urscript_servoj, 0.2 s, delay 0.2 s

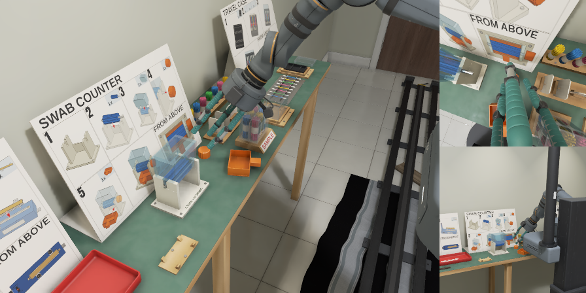R joints 86 -82 66 80 76 23 -145, 655 -101 71, 51 29 -81, 78 -55 30, 54. Torso joints 819. Camera 250 584 636, 37 -70 -61, -89 -46 -1
servoj([1.5089, -1.4370, 1.1446, 1.4009, 1.3216, 0.3945, -2.5378])
rq_move(148)
set_torso([0.819])

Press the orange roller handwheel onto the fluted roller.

servoj([1.5122, -1.4417, 1.1663, 1.3776, 1.3297, 0.3979, -2.5424])
